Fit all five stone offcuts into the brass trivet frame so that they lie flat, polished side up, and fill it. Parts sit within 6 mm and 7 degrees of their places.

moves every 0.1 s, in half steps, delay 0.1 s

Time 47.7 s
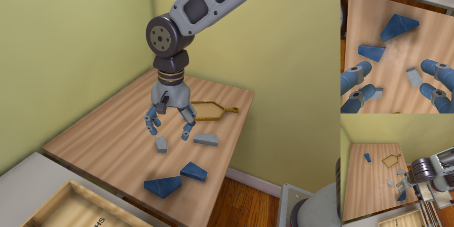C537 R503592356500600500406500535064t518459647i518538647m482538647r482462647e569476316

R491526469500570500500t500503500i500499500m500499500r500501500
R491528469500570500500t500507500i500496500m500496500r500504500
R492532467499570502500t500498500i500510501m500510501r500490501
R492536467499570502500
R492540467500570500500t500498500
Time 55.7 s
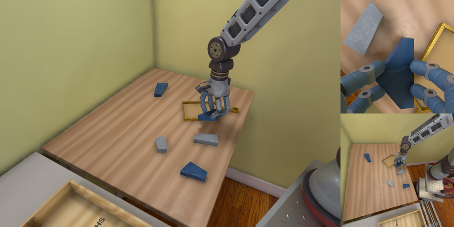C537 R545617414500600499441500581032t520477645i518525646m482526646r482475645e583484364

R512500538502428501500
R512502539500428500500
R512502538500428500500
R511502537500430500500
R512502533500436500500
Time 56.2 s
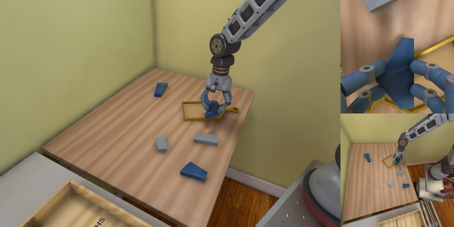C537 R548617423500600500405500530032t520477645i518525646m482526646r482475645e583486370

R509504527501452498500
R507500517500468500500
R503500508500484500500
hold
hold
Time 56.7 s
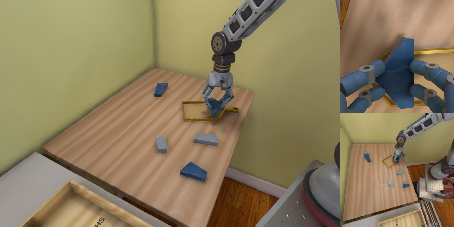C537 R550618429500600500400500498032t520477645i518525646m482526646r482475645e583487372

hold
hold
R502502505501498503500
R507504513501496507500
R514510521499496511500
R516512526497494514500
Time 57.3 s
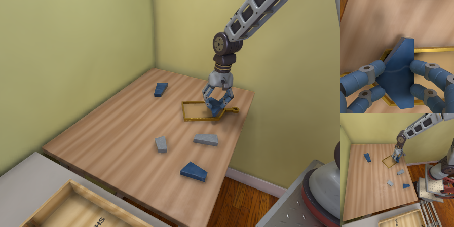C537 R551619431496600500400496496032t520477645i518525646m482526646r482475645e585488374

R516516530499492515500
R518514531501492516500
R517518529500494513500
R517520524500494513500
R512524513
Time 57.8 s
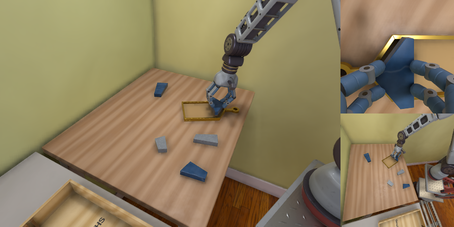C537 R555624438483599498402483490032t520477645i518525646m482526646r482475645e589491381

R509524504
R504520500
R504510500
R503504499
R500502500
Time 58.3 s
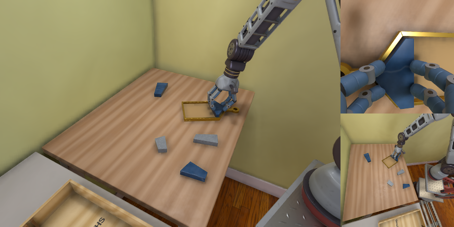C537 R556628438482598499402482489032t520477645i518525646m482526646r482475645e589493384

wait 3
Rt499509497i500484495m500484495r500515495
Rt500501500i500499500m500499500r500501500
Rt500499500i500501500m500501500r500499500
hold
Rt500499500i500501500m500501500r500499500
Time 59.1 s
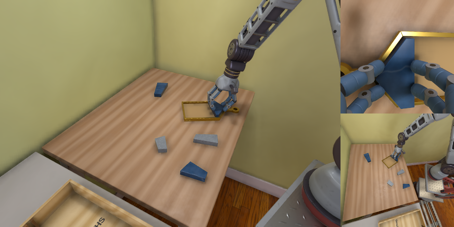C537 R556628439481598499402481490035t520475645i518526646m482527646r482474645e589493384

Rt500499500i500502500m500502500r500499500
Rt500495500i500506500m500506500r500495500
Rt499490501i500511501m500510501r500492501
Ri500511501
Rt499492502i500506501m500504501r500494502
R500502500i500501500r500494502
